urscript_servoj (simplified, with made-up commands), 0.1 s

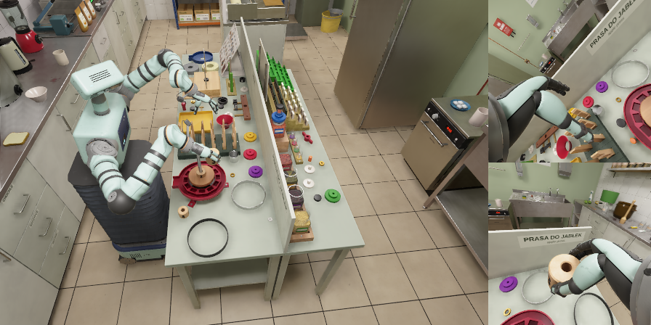R joints 71 84 -31 117 98 -101 134, 534 -287 381, 39 42 -82, 74 -67 0, 52, tips 13 4 104, 18 69 105, 4 69 105. L joints 123 40 -76 90 117 -106 111, 511 -14 394, 0 0 -100, -100 0 0, 81, tips 13 10 103, 18 -89 104, 3 -90 105. Torso joints 238. Base. Camera 577 -1102 1221, 7 67 -74, 99 -11 0
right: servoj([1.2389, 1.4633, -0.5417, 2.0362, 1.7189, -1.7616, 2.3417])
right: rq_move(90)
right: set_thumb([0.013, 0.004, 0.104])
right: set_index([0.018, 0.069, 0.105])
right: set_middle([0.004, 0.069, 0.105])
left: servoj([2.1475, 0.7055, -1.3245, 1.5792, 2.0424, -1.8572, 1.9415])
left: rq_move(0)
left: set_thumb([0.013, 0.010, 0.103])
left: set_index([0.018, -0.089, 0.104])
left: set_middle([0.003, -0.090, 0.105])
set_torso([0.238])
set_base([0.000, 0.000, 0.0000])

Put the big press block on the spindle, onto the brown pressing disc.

right: servoj([1.2170, 1.4633, -0.5109, 2.0831, 1.7445, -1.7075, 2.2611])
right: rq_move(137)
right: set_thumb([0.014, 0.028, 0.102])
right: set_index([0.017, 0.055, 0.103])
right: set_middle([0.003, 0.060, 0.103])
left: servoj([2.1484, 0.7044, -1.3249, 1.5789, 2.0428, -1.8576, 1.9424])
set_base([0.000, 0.000, -0.0002])
